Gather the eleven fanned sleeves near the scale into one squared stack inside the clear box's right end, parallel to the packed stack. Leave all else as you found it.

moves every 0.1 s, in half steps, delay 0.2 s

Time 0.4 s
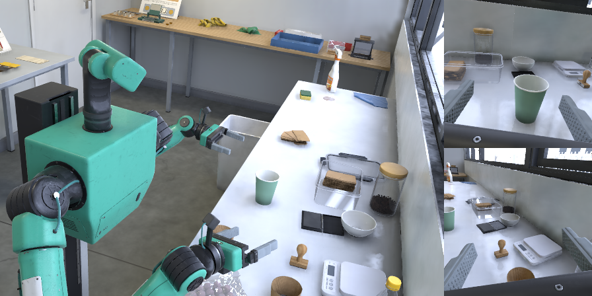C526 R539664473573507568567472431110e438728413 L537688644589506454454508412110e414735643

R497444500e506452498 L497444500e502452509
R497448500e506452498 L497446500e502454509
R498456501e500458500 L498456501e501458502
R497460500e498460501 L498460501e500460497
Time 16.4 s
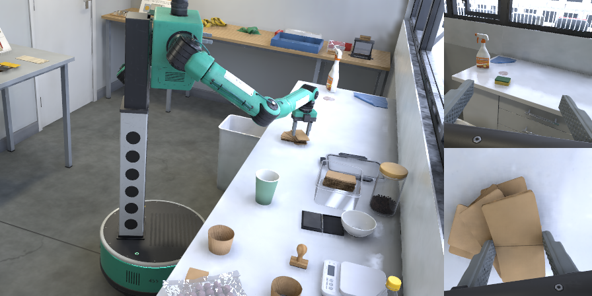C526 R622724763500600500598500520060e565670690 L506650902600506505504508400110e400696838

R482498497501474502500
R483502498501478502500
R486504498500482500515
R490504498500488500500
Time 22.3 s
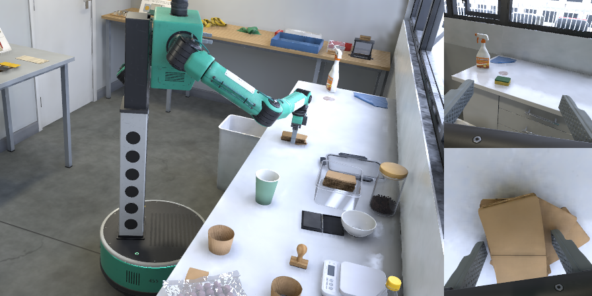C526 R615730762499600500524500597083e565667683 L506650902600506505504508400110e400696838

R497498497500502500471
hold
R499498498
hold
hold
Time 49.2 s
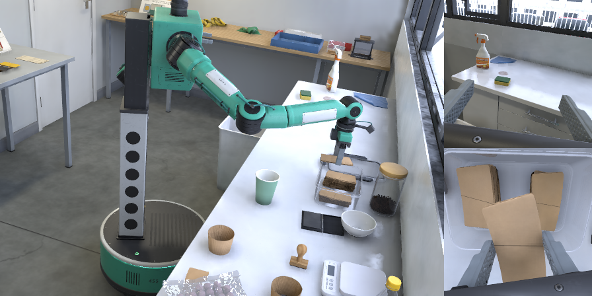C526 R635696642500600500486500401060e543653628 L506650901600506505504508400110e400696838

R501580473499512498500
R499588493
R497580500
R497564503
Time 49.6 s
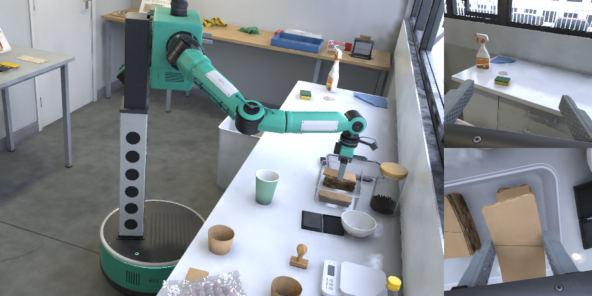C526 R637706629500600500468500405060e543654628 L506650901600506505504508400110e400696838

R497550503
R498534501
R497522500
R497510500
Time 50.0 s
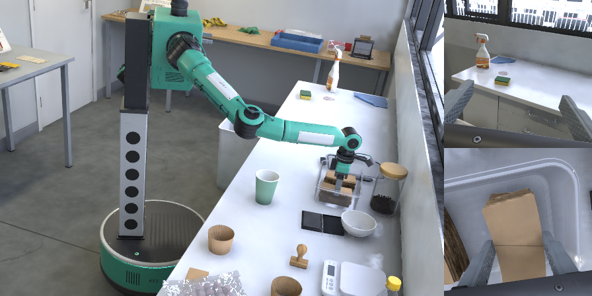C526 R637721629501600500468500405060e543659631 L506650901600506505504508400110e400696838

hold
hold
hold
hold
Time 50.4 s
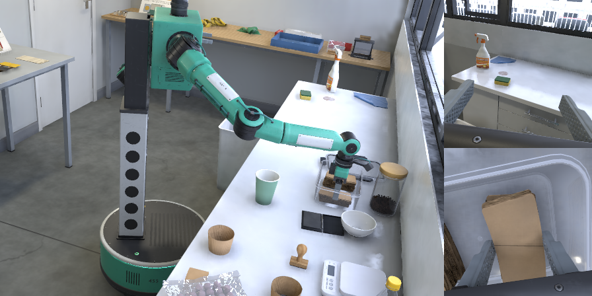C526 R637725629501600500468500405060e543660632 L506650901600506505504508400110e400696838

R498496501
R500494503
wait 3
R498498501500500500510
R498498501500500500509
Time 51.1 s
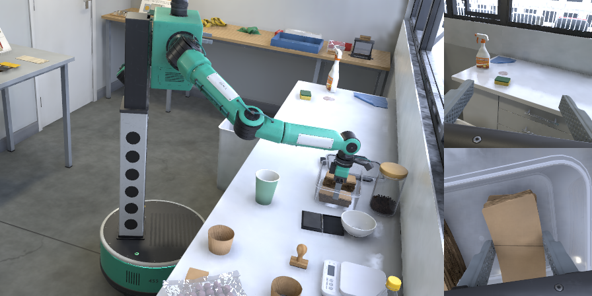C526 R637724630501600500468500405060e543660632 L506650901600506505504508400110e400696838

hold
hold
R496488501
R496474501
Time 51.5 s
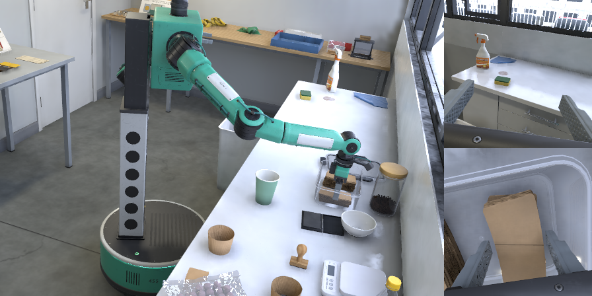C526 R637724630501600500468500405069e544660632 L506650901600506505504508400110e400696838

R498454501
R498434501
R498416501
R498402501e505472491
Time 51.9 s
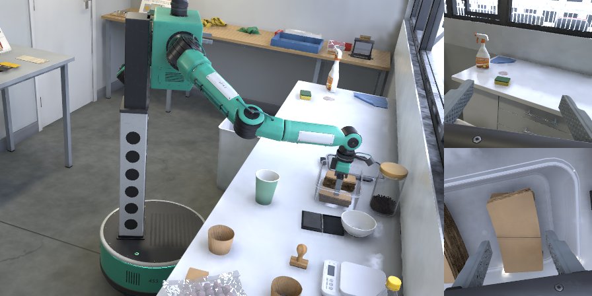C526 R637718630501600500468500405069e543658630 L506650901600506505504508400110e400696838

R494398502497500497504
R491402505495500491500
R484418505492500481507
R479440509489500473500
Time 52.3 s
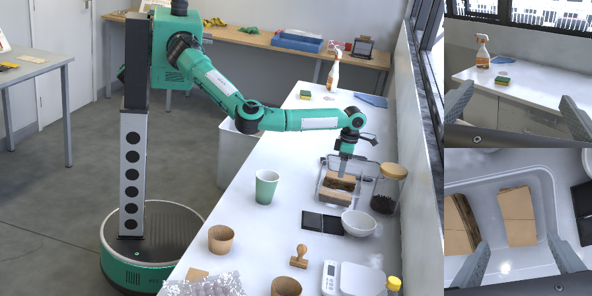C526 R636695630504600498468499405073e541651625 L506650901600506505504508400110e400696838

R475456510488500469508
R475460510486500467500
R475460510486500467507
R476458512486500467500
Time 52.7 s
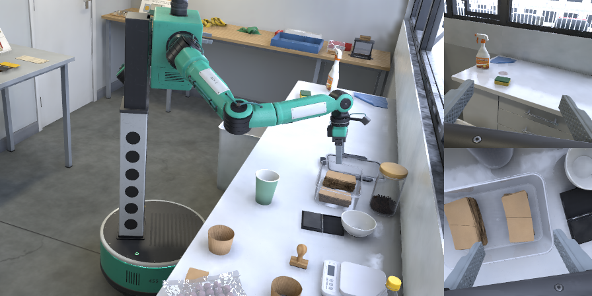C526 R632685631523597490468498405088e532649617 L506650901600506505504508400110e400696838

R476458512486500467507
R476460512488498469500
R478462510489498470505
R479466509490500475500
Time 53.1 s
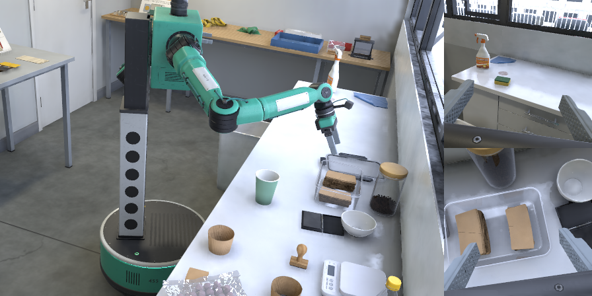C526 R627677634546587480467496406102e519646609 L506650901600506505504508400110e400696838

R483474508492500481503
R488480504493500485500
R493486503495500491500
hold
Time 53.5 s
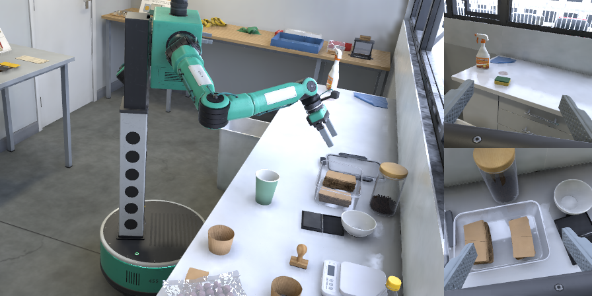C526 R623670635561575474467495406110e510640604 L506650901600506505504508400110e400696838

hold
hold
hold
hold
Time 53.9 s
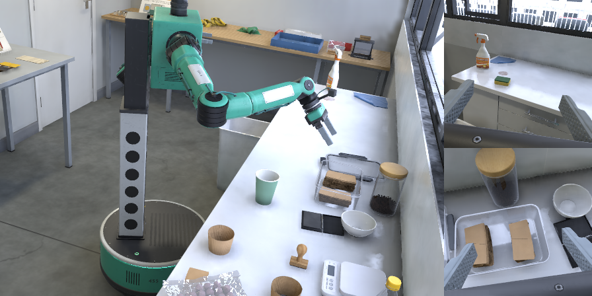C526 R623670635562574474466495406110e509640603 L506650901600506505504508400110e400696838

R496498501
hold
hold
hold
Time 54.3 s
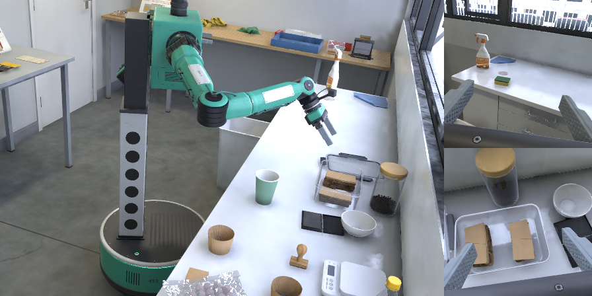C526 R623670635562574474467495406110e509640603 L506650901600506505504508400110e400696838

hold
hold
hold
hold
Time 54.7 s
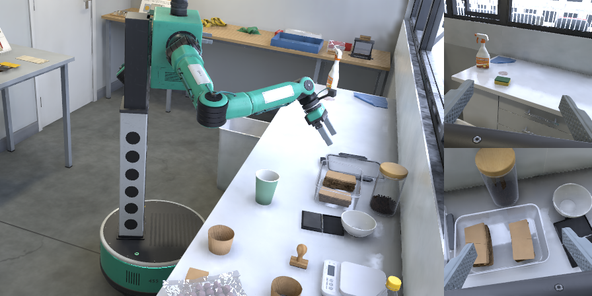C526 R623670635562574474467495406110e509640603 L506650901600506505504508400110e400696838

done
